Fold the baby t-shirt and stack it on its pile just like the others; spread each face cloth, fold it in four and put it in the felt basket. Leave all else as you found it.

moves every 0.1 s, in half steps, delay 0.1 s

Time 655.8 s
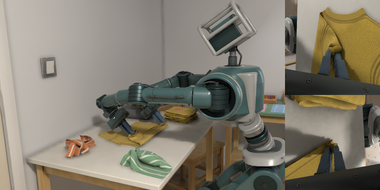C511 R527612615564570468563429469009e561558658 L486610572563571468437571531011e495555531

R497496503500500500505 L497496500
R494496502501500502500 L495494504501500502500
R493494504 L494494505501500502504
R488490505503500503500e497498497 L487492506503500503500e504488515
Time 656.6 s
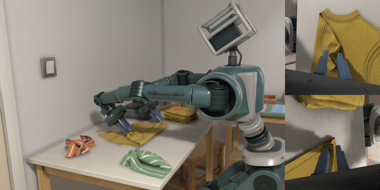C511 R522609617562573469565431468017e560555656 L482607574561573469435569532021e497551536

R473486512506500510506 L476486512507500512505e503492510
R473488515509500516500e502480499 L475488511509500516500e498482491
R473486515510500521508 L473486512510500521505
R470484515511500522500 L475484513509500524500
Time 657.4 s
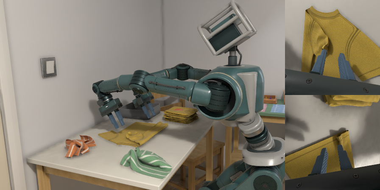C511 R510603624542589479579454460025e560545655 L470601580541589480421546540029e498541536

R466486518508500519500 L472488513510500521500
R467488517510500518500 L472490513508500519500
R470488515509500516500 L475490513509500516500e498492488
R481492508505500512500 L484494506506500510500e495496488
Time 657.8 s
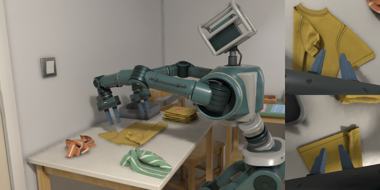C511 R502600628527595487585470457029e560541655 L464598583526596487414529542034e498536533

L494498502e498500494
hold
hold
R500502500 L502500499
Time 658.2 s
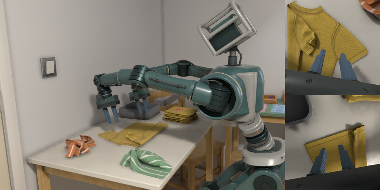C511 R500599628523597488586474457029e560541655 L462598584523597489413526543034e498536533

hold
hold
R500502500
hold
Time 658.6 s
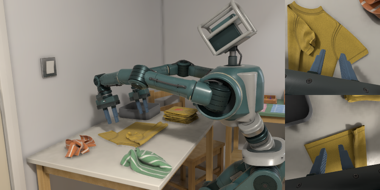C511 R500599628523597488586474457029e560541655 L463598584523597489414526543034e498536532

hold
hold
R488504505504500505500 L483508504502500506500
R475508511506500510500 L465514508505500512500
R468514514507500515500 L458520512507500515500
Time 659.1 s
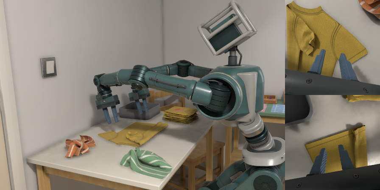C511 R499600629522597489587475456029e560541655 L461598584522597489413524543034e498537533

R466518516510500518500 L455524512509500516497e496524508
R469522513510500518500 L458528512507502518500e497526503
R473524512508498519500 L462530511508502519500e495514494
R481526511507500515500 L468530509507500515500
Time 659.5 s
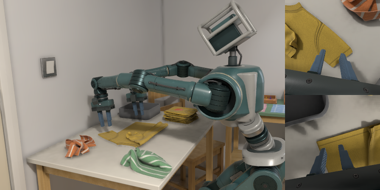C511 R493603632510599496589489455029e560542654 L452603587510599495411512545034e498542535

R485528507506500510500 L475530505505500509500
R490530503504500507500 L483530504504500507497
R494526502502500506500 L488524502504500507500
R497514503 L496514501
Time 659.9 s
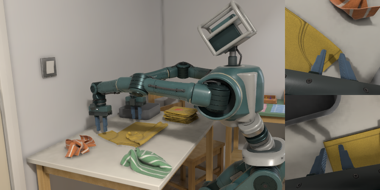C511 R489610633502600500590498456029e560544655 L446610588502600499411502545031e497545535

hold
hold
L500500500
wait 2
R500498500
hold
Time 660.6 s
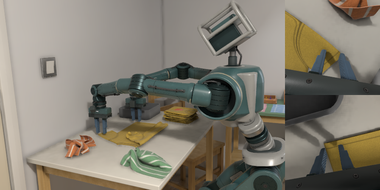C511 R489611634500600501590500455029e560545655 L446611588500600500411500545031e497545534

R500498500
hold
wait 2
R498506501 L498504501
R498514501 L496512501
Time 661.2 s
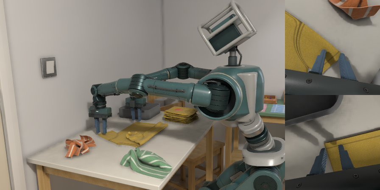C511 R489611634500600501590500455029e560544655 L446611588500600500411500545031e497545534

R498520501 L496518501
R497520503 L496518501
R498516501 L496514501
R500512500 L497510500
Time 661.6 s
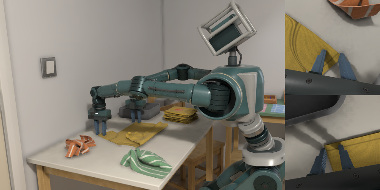C511 R488614634500600501590500455029e559546655 L445614589500600500411500545031e497548536

R500508500
R500510500
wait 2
R500510500500500500496 L502508499497500500496
R503508500
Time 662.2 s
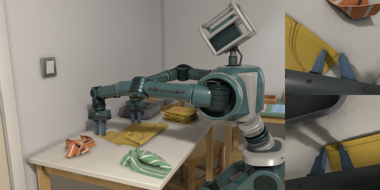C511 R488615634500600501590500455029e559547655 L445614589500600501411500545031e497548536

R504508499500500500492 L503508497499500498494
R504508499 L506508498
R504508499500500500495 L506510498500500500494
R504508499 L507508496
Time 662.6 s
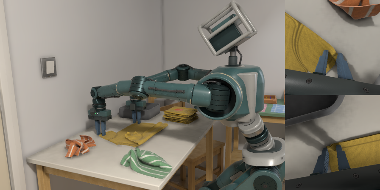C511 R489615634500600500590500455016e560547656 L445614589500600500411500545018e497548535

R504508499500500500495 L506508495499500498495
L506508495
R504508499500500500497 L505510496499500498497
R506508498 L506510498
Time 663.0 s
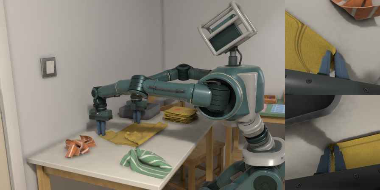C511 R490615633500600500590500456007e560546656 L446614588500600500411500545008e496546533

R504508499500500500495 L506508498499500498495
R504508499 L506508495
R504510499
hold
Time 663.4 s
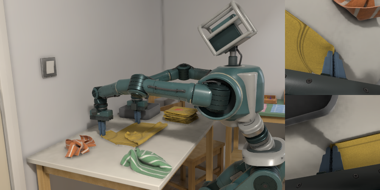C511 R490615633499600500590501456003e561546657 L447614588500600500411500545003e496545532

R503508500 L502510499
hold
hold
R503508500
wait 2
R504504499 L503500497498500501500
R504500499501500502500 L507490496500500503500
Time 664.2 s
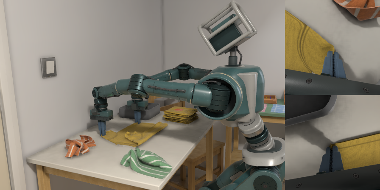C511 R491615633499600500590501456003e561546657 L447614588500600500411500545003e496545532

R506496498503500503500 L509480495502500506500
R506492498503500503500 L510472497502500506500
R506490498502500506500 L512470495502500506500
R506488498502502506500 L513472494502500506500
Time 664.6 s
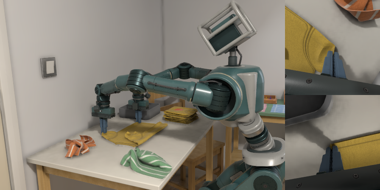C511 R492614632497600502590504456003e562545658 L450610587496600501411496545003e495540527

R507488496502502506500 L516470491502500506500
R507486496502500506500 L519470492502500506500
R510486497504500507500 L524468491504500507500
R512484495505500509500 L527468488505500509500
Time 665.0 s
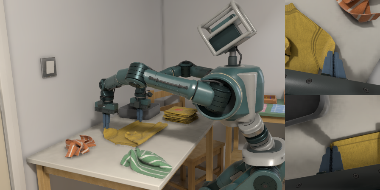C511 R493611632492600504589509455003e565542660 L453603585491600503411491545003e495533521

R512484493505500509500 L531464484505500509500e504472449
R512482493505500509500 L535464483505500509500
R515486493505500509500 L538466483505502509500
R516486494505500512500 L540470482505502509500
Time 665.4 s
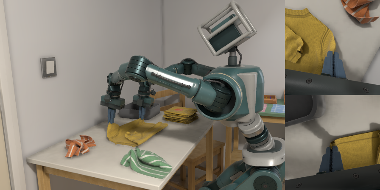C511 R496608630486599508588517456003e568539663 L460596581484598507412482544003e497526510

R515490493505500512500 L541478481505500509500
R512492493506500510500 L541486481506500510500
R513496494507500512500 L541494481507500515500e511486457
R515500493509498516500 L539502481507500518500e505498456
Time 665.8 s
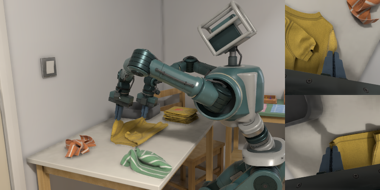C511 R500605629476596513586527457003e572535665 L470592576475596512414472543003e500519498

R514502491510498521500 L540508482508500519500
R514500491510500521500 L541514481510500518500
R513500494508500519500 L540516482510500518500e504506468
R512500495508500519500 L537518482508500519500e497518471
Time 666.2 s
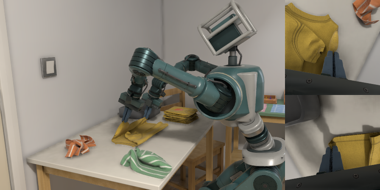C511 R502606627463591519582541459003e574534667 L478594572463591518419459541003e501518492

R509502495510500518500 L531520484508500519500e496518480
R506504498509500516500 L528520487509500516500e497514487
R502504499509500516500 L525522489509500516500e492524491
R501506502507500515500 L521524490509500516500e488536495
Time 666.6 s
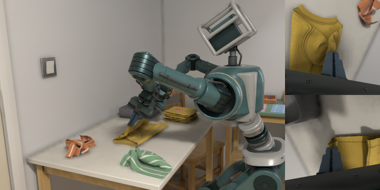C511 R504606626452584524575554462003e576533667 L485598569451584524425446538003e501522487

R500512500507500515500 L516526491507500515500e487534500
R498514501507502515500e490506495 L515528493506500513500
R500518500507500512500 L512530493506500513500
R498518501506500510500 L510530494506500513500
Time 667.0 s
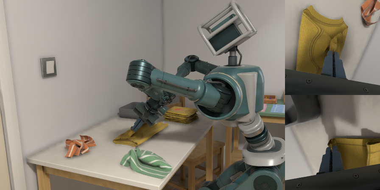C511 R504608626443577529569564465003e575535667 L488604567443577528431436535003e498528487

R498520501506500510500 L509528498505500512500
R498516501505500512500 L506526498505500509500e489534509
R497510500 L503516497e493528498
L502504499501500502500
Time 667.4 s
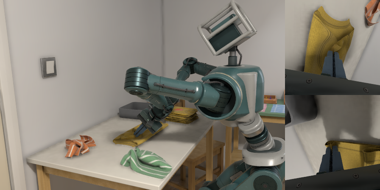C511 R503612627437571532564570468003e573538667 L490610566437571531436430532003e495536489

R500500500
hold
hold
hold
R500500500500500500510 L500500500500500500510
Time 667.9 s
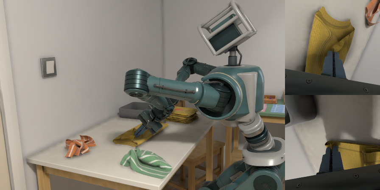C511 R503612627437571532564570468003e573538667 L490610566437571531437430532003e495536489

R500498500500500500507 L500500500500500500507
hold
R502498499500500500504 L502498499500500500507
R504496499 L502496499
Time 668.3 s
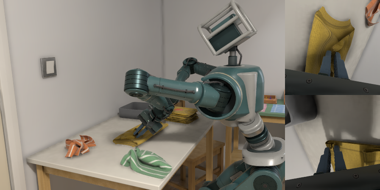C511 R504612626437571532564570468010e573538667 L490610566437571531437430532009e495536489

R504494499501500502507 L503496500501500502507
R506494498500500500500 L504496499500500500500
R507494496 L509494498
R513492494499500498500 L516490491499500496500
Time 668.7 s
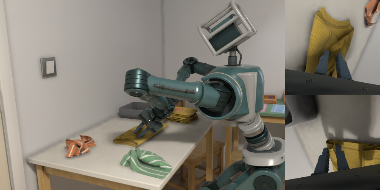C511 R505611626437571532564570468017e573538667 L491609566437571531437430532018e495536489

R518490490499500496500 L524488488499500496503
R524486488498500494500 L524484488497500497500
R525484487498498494504 L524482491498498494500
R528480490498494491500 L518480493498494488500
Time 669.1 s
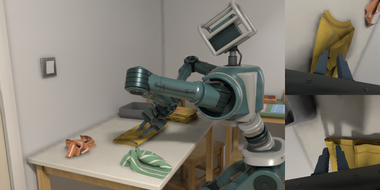C511 R510608623440574530566567468021e575535667 L496605563440574530434432533021e496533487

R528478492497492484503 L510480497500488484504
R531470500498488479500 L505478503500482479500
R535462510499482474500e548460517 L505474509501478473500
R541456521500480472500e560458518 L509468514501478470500
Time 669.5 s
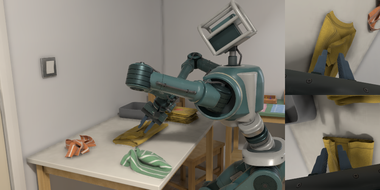C511 R515603623447581525576558472024e579531669 L498601563447581524423442526025e497530486

R545456525497482471504 L511468517501478470503e508474509
R549456530497482471500 L511472519501476470500
R551458533500480472500 L511478519501476473500
R554466533500478472500 L511486522501474473500
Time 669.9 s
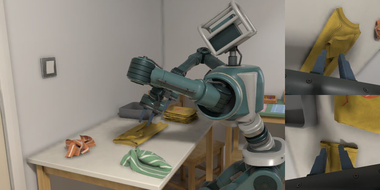C511 R525593629462591517590541483028e593524674 L500595567462591517409460511028e499525488

R554476533498478476504 L511492525502472475504
R557482536500476482500 L512498529502470480500
R559486539501474486500 L510500533501466486500
R562488542500472487500 L511500541501464489500
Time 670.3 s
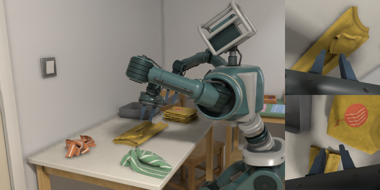C511 R538587636474596511597526499032e607525678 L503593573475596511403476490032e498525494

R564488548500470487503 L509500548502464490503
R567488551501470489500e581532510 L510502552502466490500
R568490553502472487500 L510502555502466487500
R569492551502472487500 L508502556502466487500e505498561
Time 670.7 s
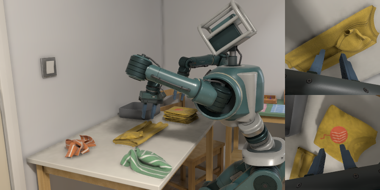C511 R552585647481598506596517520035e625532682 L505593583481598506408484464035e497524507

R569494551501472489503 L508504556501466489503
R568494550500472487500 L511502556502466490500
R567494548500474487500 L511502556502466490500
R564496545501474489500 L510502552502468490500
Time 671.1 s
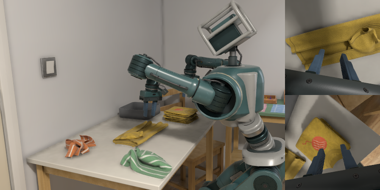C511 R567583657489599503591509540038e641543682 L508594595488599503419492442038e498525520

R563498544501474489500 L510504549502468490500
R561500538502478490500 L509506545502470490500
R558500532501482492500 L509508542502474493500
R556502529499484493500 L511514541499478496500
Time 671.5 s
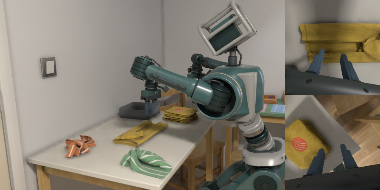C511 R580583666495600502583503555038e652553679 L510595606495600502435498424038e500527530

R554504527499486496500 L511518538499480496500
R552506524499488496500 L508522535499482496500
R548506520499488496500e536524478 L509524532500484497500
R547508518499488496500e541508474 L509526532499484498500
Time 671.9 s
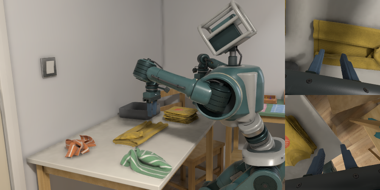C511 R592584671498600500577501564038e660562674 L512599614499600500447499416038e503530539

R548510517500490497500e542502470 L509526529499484498500
R534506513500494497500e527502480 L507518520500488497500
Re508498494
hold
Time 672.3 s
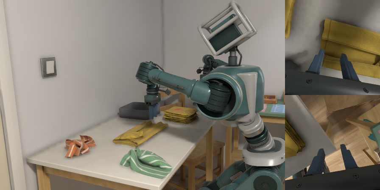C511 R600585674500600500573500569038e668563669 L514603619500600500455500411038e505534545

hold
L504512507
L506524513500500503497
L509530514
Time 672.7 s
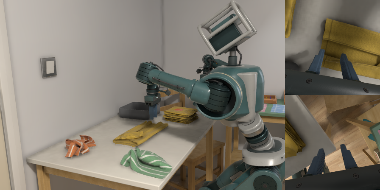C511 R600585674500600500573500568038e668563669 L515606620500600500455500411036e506535547

L506532510
L504532507
L501530504
L500516503
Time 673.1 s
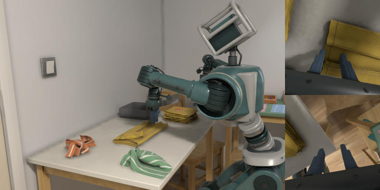C511 R600585674500600500573500568038e668563669 L516611622499600500455499411035e506538549

L500506500
hold
L500500500
hold
L500506500
L500510500
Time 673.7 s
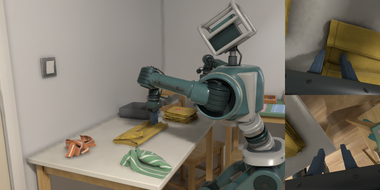C511 R600585674500600500573500568038e668563669 L515613622499600500455499411035e506539550

L501512502
L501510502
L500510500
hold
hold
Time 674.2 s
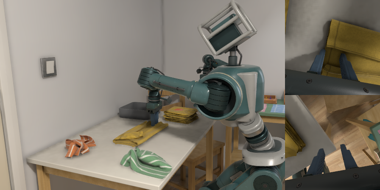C511 R600585674500600500573500568038e668563669 L516615622499600500455500411035e506540550

L500508500
L500506500
L500506500500500500495
L499506498
L499506496500500500490
R500500500 L498506494
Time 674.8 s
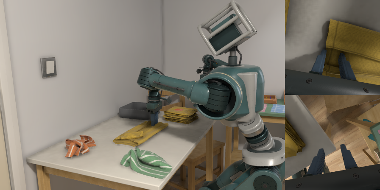C511 R600585674500600500573500568038e668563669 L516615622499600501455500411026e506540550

L498506494497500500496
L498506494
L498506494498500501495
L496506493
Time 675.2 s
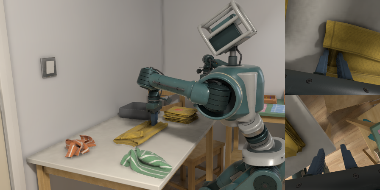C511 R600585674500600500573500568038e668563669 L515615622499600500455500410016e506540549

L496508493500500500494
L496506493
L498506494497500500497
L498506494
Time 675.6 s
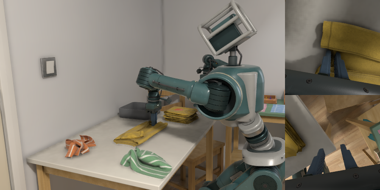C511 R600585674500600500573500568038e668563669 L515615621499600501455500410006e505540548

L498508494
L496506493
L496506493
hold
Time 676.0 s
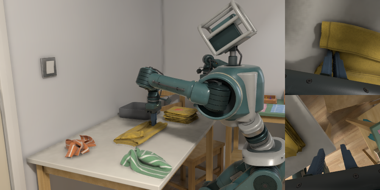C511 R600585674500600500573500568038e668563669 L514615620499600500455500410005e505540548

hold
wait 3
L496496493502500499500
L493484488503502497500
L491474486503502497500
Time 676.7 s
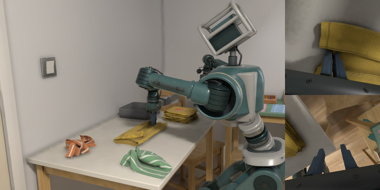C511 R600585674500600500573500568038e668563668 L514614619500600500455500410005e504539547

L493468485504500499500
L494468484506500498500
L490466482505500496500
L489468481505500496500
